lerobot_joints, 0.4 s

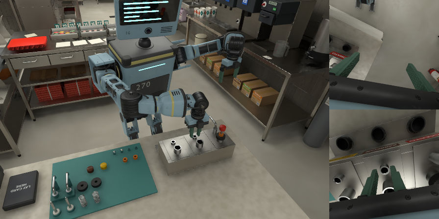R joints 102 3 -91 72 91 -89 82, 492 33 134, 0 0 -100, 22 97 0, 29. L joints 133 75 -96 117 -71 108 -135, 342 384 296, 0 0 -100, 0 100 0, 110. Torso joints 502. Base. Camera 1089 -547 906, -67 44 -60, 54 84 2
{"right_j1.pos": 102.1, "right_j2.pos": 3.3, "right_j3.pos": -91.4, "right_j4.pos": 71.9, "right_j5.pos": 91.0, "right_j6.pos": -89.0, "right_j7.pos": 81.5, "right_grip.pos": 27, "left_j1.pos": 132.8, "left_j2.pos": 75.4, "left_j3.pos": -95.7, "left_j4.pos": 117.4, "left_j5.pos": -71.0, "left_j6.pos": 108.1, "left_j7.pos": -135.2, "left_grip.pos": 100, "t1.pos": 501.7, "forward.pos": 0.0, "left.pos": 0.0, "turn_left.pos": 0.0}

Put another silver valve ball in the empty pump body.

{"right_j1.pos": 103.4, "right_j2.pos": 14.6, "right_j3.pos": -90.3, "right_j4.pos": 88.4, "right_j5.pos": 92.0, "right_j6.pos": -90.4, "right_j7.pos": 86.8, "right_grip.pos": 27, "left_j1.pos": 132.6, "left_j2.pos": 75.3, "left_j3.pos": -95.8, "left_j4.pos": 117.4, "left_j5.pos": -71.1, "left_j6.pos": 107.9, "left_j7.pos": -135.2, "left_grip.pos": 100, "t1.pos": 502.4, "forward.pos": -0.1, "left.pos": 0.0, "turn_left.pos": 0.0}
